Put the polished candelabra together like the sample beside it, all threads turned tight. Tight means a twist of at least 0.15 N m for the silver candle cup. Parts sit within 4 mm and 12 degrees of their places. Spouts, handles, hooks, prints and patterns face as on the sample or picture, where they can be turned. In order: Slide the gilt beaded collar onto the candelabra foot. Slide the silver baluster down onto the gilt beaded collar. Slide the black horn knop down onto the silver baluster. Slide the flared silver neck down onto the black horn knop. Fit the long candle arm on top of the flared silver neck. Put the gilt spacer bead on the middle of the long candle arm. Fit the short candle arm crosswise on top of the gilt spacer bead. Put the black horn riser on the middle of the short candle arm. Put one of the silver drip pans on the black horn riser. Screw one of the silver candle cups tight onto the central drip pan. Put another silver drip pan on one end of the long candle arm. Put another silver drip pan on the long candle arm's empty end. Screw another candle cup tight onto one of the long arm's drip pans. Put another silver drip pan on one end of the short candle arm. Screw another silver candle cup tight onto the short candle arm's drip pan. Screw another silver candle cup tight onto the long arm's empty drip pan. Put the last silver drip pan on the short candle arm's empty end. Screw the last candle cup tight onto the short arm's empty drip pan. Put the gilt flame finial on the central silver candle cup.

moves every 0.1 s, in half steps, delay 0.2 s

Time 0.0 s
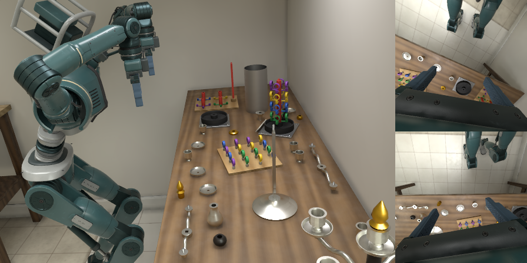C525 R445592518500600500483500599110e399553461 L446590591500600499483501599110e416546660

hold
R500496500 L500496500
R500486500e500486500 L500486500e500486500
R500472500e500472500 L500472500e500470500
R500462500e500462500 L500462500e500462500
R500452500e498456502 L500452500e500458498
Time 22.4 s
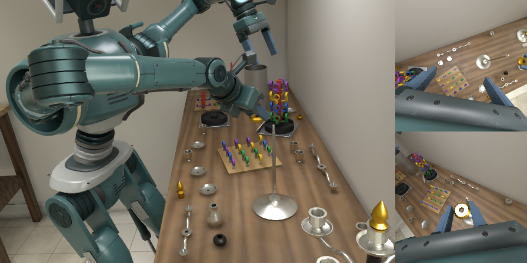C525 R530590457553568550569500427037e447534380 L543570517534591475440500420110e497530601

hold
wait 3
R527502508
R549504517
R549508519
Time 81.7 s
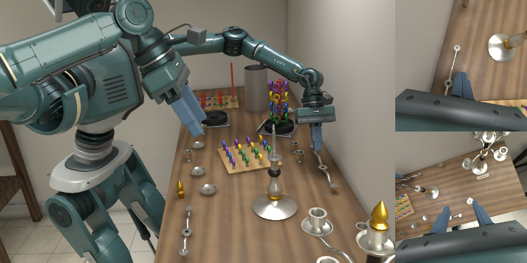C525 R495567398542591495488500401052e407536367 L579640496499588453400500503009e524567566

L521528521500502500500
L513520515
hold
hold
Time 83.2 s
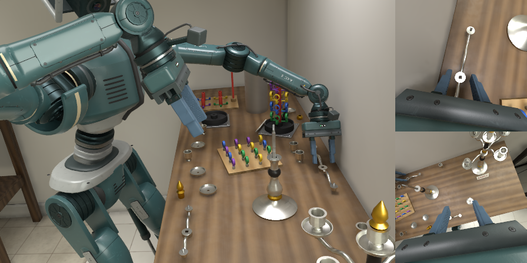C525 R495568398542591495488500401052e407536367 L585655501498588453400500504043e524578559

L500510500
hold
hold
L500500502500500500460
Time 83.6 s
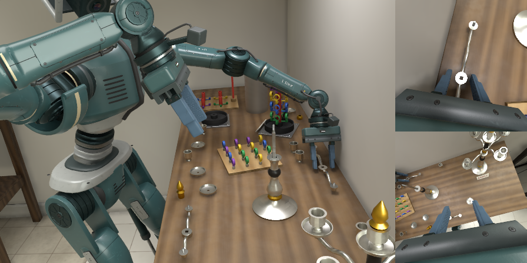C525 R495567398542591495488500401052e407536367 L585659501498588453400500504043e524580558

L500500500500500500460
L500500500500500500460
hold
hold
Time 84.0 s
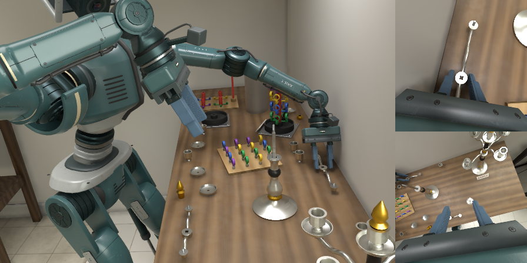C525 R495567399542591495488500401052e407536367 L585659501498588453400500504028e524580558

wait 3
L498472496
L493446490
L487434483
L479436475
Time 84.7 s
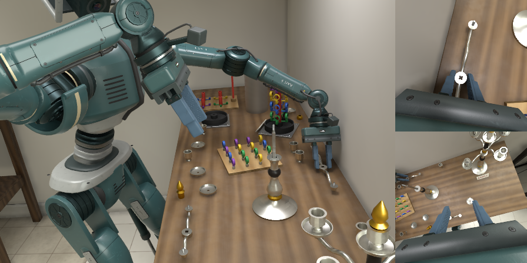C525 R495568399542591495488500401052e407536367 L584655501498588453400500504027e524576561

L472432466500502500500
L463428458e505446512
L459424452
L459420448
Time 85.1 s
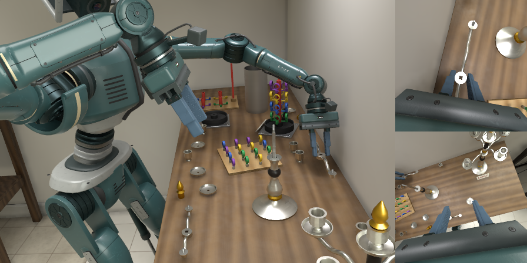C525 R495568399542591495488500401052e407536367 L579640494498588453400500505027e525565565

L459420448500502500500
L457422448
L457422448498502502500
L459420448
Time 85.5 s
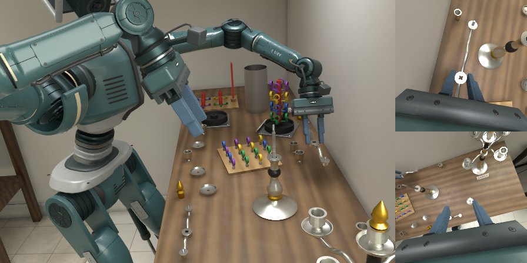C525 R495568398542591495488500401052e407536368 L570623483498589454400501505027e525554565

L459418448500502500500
L457420450e497452476
L459424452500502500500e494452474
L463432456e493458476
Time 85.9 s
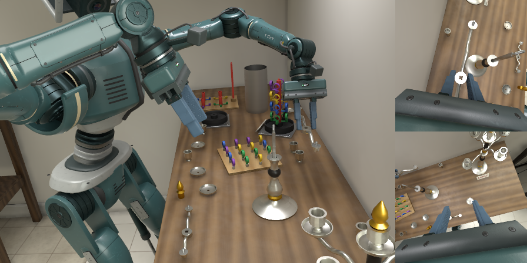C525 R495567399542591495488500401052e407536368 L560606472497588453400500506027e524544561

L472446466498502500500
L481464477
L491482488
hold
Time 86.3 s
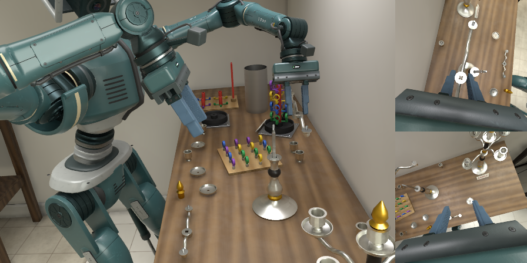C525 R495568398542591495488500401052e407536367 L553592463497588453400500508027e523537557

L500498500
hold
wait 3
L474502494
L447504487
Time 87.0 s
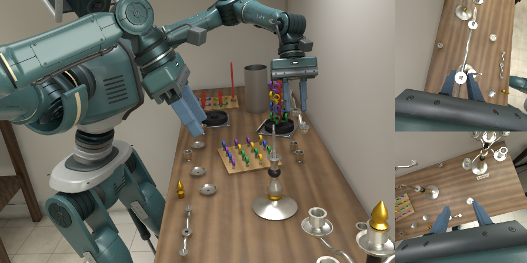C525 R495568398542591495488500401052e407536367 L552591462496588453400500508027e523537557

L439504486500502500500
L445506487500502500500
L463512492
L480518497
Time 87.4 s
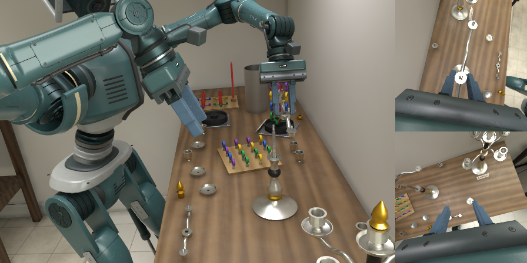C525 R495567398542591495488500401052e407536367 L541592460496588453400500509027e522535557

L492522498
L498520500
L500510500
hold
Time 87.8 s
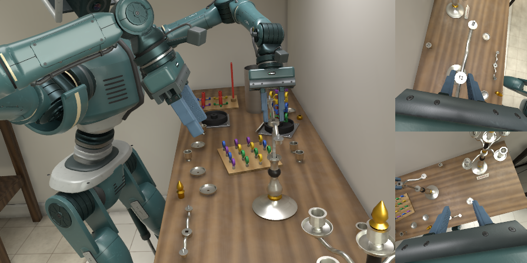C525 R495568398542591495488500401052e407536367 L538597459496588453400500509027e522536557

hold
L500510500
L500520500
L500522500
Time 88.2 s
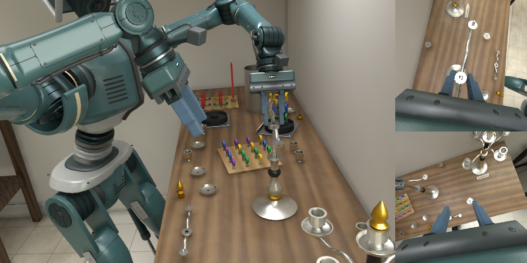C525 R495567398542591495488500401052e407536367 L538598459496588453400500509027e522536557

L500516500
L500510500
hold
hold
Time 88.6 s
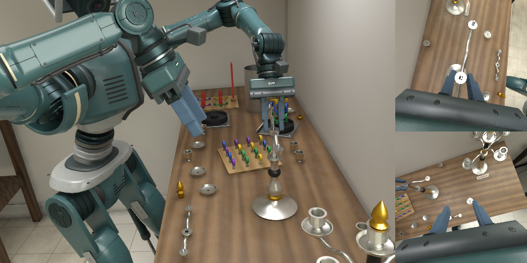C525 R495567399542591495488500401052e407536367 L537602459496588453400500509027e523538557

hold
L502500500500484500500e494482498
L502502500500470500500
L502500500500478498500
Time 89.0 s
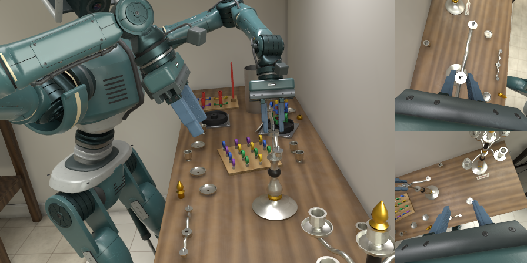C525 R495568399542591495488500401052e407536367 L538603459498588453400500504027e523537556

hold
hold
hold
L502524500500502500500
L502550500500506500500
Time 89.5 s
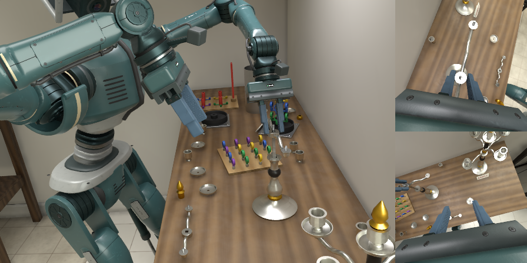C525 R495567399542591495488500401052e407536368 L538603459502588453400500495027e522534556

L500562500500508500500
L500554500500508498500
L500540500500506498500
L500526502500504500500
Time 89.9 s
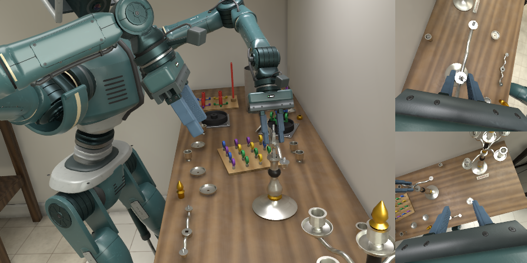C525 R495568398542591495488500401052e407536368 L538613459500588453400500499027e524541555

L500516502
L500512500
L500508500
hold
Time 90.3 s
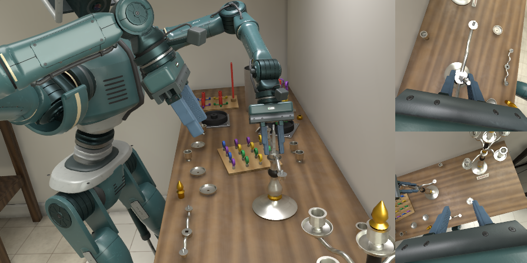C525 R495567399542591495488500401052e407536368 L538619459499588453400500502027e525543554

hold
L500508500500500500515
hold
hold
L500500500
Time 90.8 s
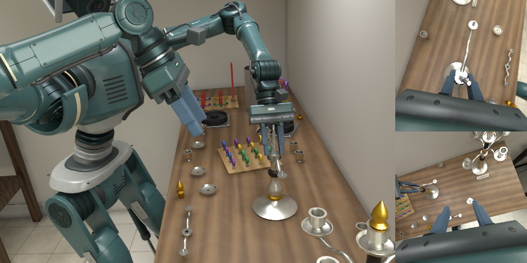C525 R495568399542591495488500401052e407536368 L538619459499588453400500502034e525544554

hold
hold
hold
L503476518
L506456536500498500497
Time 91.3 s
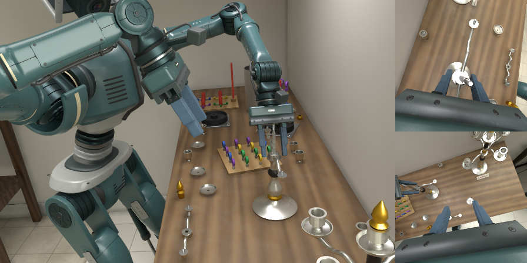C525 R495567398542591495488500401052e407536368 L538620459499588453400500502042e525544554

L511456547500496500500e487474549
L515464555500494500500
L524472569500488500500
L531476582498482500500
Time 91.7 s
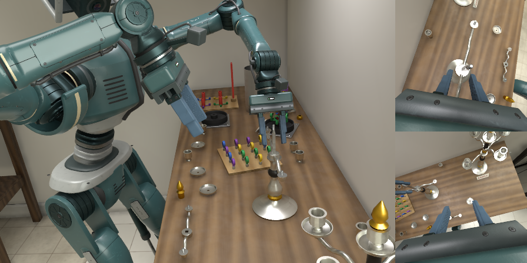C525 R495567399542591495489500401052e407536367 L540611467501588453400501499039e522539565

L535476590498482500500
L538476594498482500500
L538476594498480500500e460504576
L538476596498480500500e458506571
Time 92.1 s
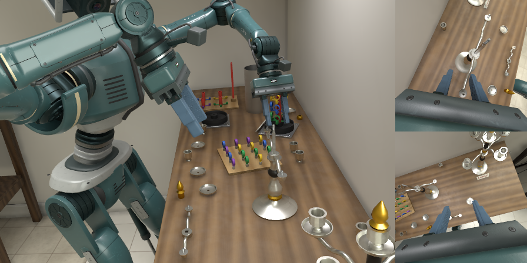C525 R495567399542591495489500401052e407536367 L547606486507587452401500487039e515540583

L536476594498480500500
L538480596498480500500
L540482596498480500500
L540486596498480500500
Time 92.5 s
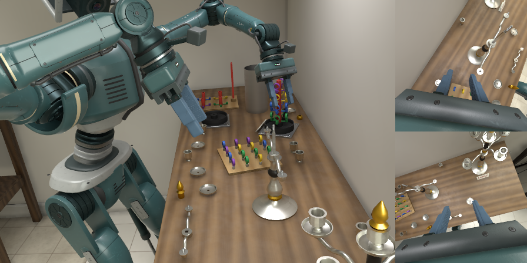C525 R495567399542591495489500401052e407536367 L555600507515586452404500471039e505543598

L538488596500480500500
L538492598500480498500
L540496600498480498500
L540498600498480500500
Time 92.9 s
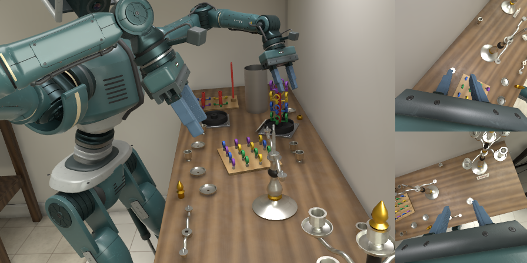C525 R495567398542591495488500401052e407536367 L564597529522586453410500457039e496549608

L538498598498480500500
L538500598500480498500
L540500598500480498500
L540502598498480498500
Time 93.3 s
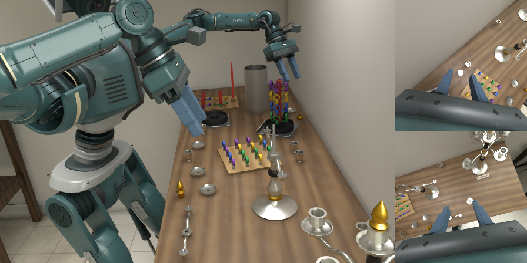C525 R495568398542591495488500401052e407536367 L572596551530584455417499444039e490555614

L538500598498480498500
L538500600500480498500
L540502598500480498500
L540504598498480498500
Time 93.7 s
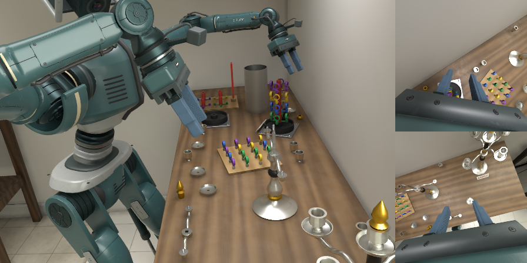C525 R495567399542591495488500401052e407536367 L581596573538583459427500432039e488557615

L538514596498480498500
L535528592500480498500
L531552580500480498500
L526574563500480498500e515502487
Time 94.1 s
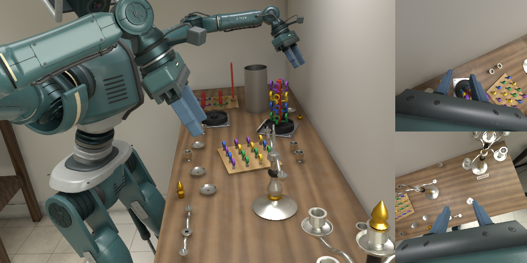C525 R495567399542591495488500401052e407536367 L590599595544582465438499421039e490556613

L516590541500478496500
L509596521500478496500
L503604510500480498500
L502604504500480498500
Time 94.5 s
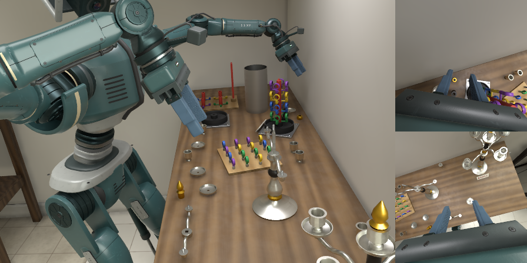C525 R495567399542591495488500401052e407536367 L594616607551581472452500413039e493558612

L502598502500480498500
L502590502500482498500
L500570502500486498500
L500546500500492498500
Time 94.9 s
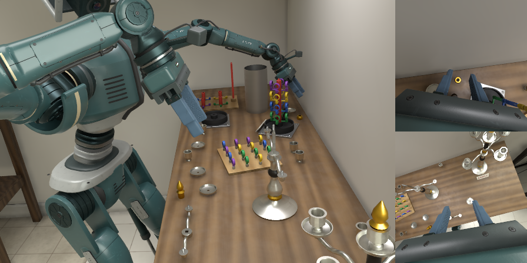C525 R495567399542591495488500401052e407536367 L595638608556581479465500406039e497564609

L500522500
hold
L500500500
hold
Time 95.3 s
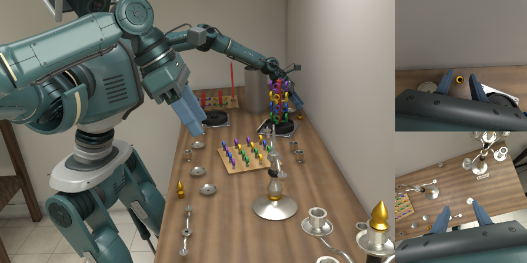C525 R495567398542591495488500401052e407536367 L595647608557580482470500404039e499566607

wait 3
L498522498
L496544496
L498544498
L500532498
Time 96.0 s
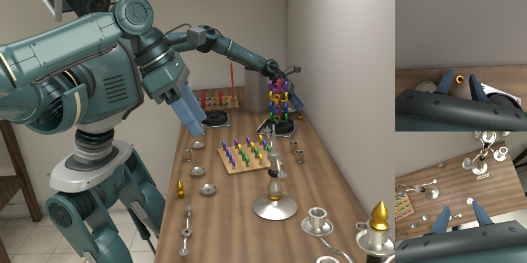C525 R495567398542591495488500401052e407536367 L594652608557580482470500404039e500569606

L500524500
L500520500
hold
hold
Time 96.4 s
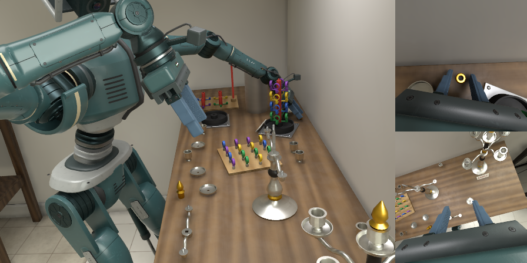C525 R495567398542591495488500401052e407536367 L594658608557580482470500404039e501573604

L500500500
hold
L500500500500498500461
hold
hold
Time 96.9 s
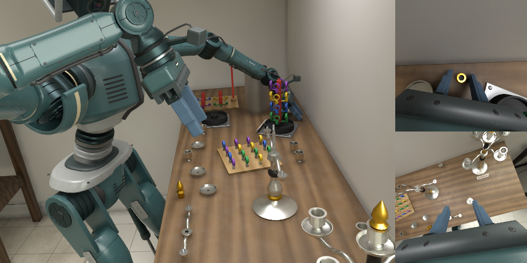C525 R495567399542591495488500401052e407536367 L594659608557580483471500404037e501573604

hold
hold
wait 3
L500472500
L500444500
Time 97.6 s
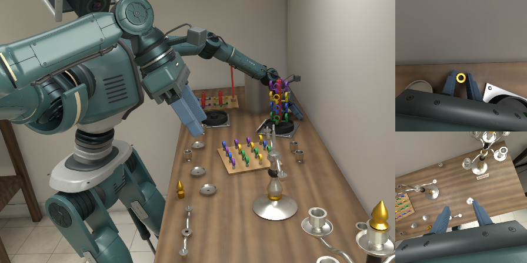C525 R495567398542591495488500401052e407536367 L594659608557580483471500404024e501573604

L498430500500504500500
L498428498500506500500
L498420498498508500500
L500408498500510500500
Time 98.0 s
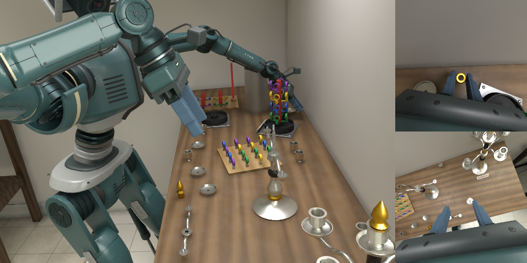C525 R495567398542591495488500401052e407536367 L594646608557580482470500405024e497565609

L500400498500512500500
L500396498500512500500
L498394498500512500500
L498394494498512500500
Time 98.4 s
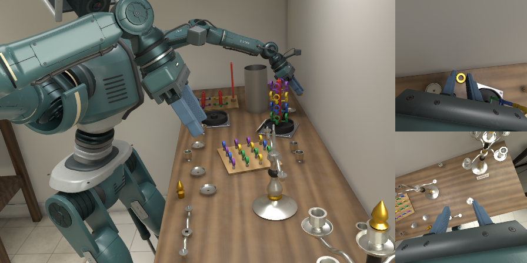C525 R495568398542591495488500401052e407536367 L594625608556580477462500407024e491560613

L493398482498512500500
L488404467500512500500
L477420445500512500500
L468440426500512500500
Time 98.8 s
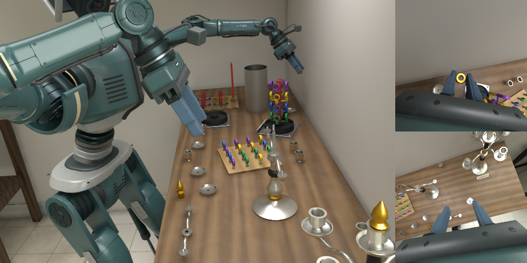C525 R495567399542591495488500401052e407536367 L593602605554580472454500411024e488558615

L463464412500512500500
L458484404500512500500
L458494400500514500500
L458498400498514502500
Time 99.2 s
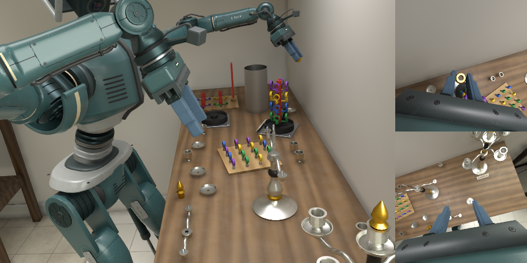C525 R495567399542591495488500401052e407536367 L585591588551580468446501416024e483559617

L456500400498512502500
L456500400500512500500
L458500400500512500500
L458500400500512500500
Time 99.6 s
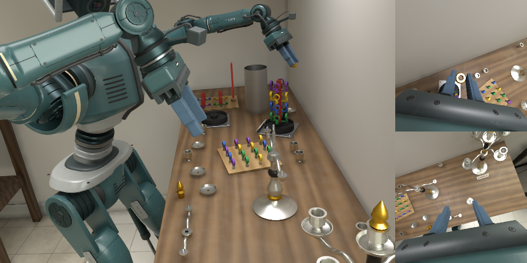C525 R495567399542591495488500401052e407536367 L576590565547580463438500421024e482559618

L458500402498514500500
L456498402498514500500
Re500502500 L456500400500512500500e531478482
L458500400500512500500
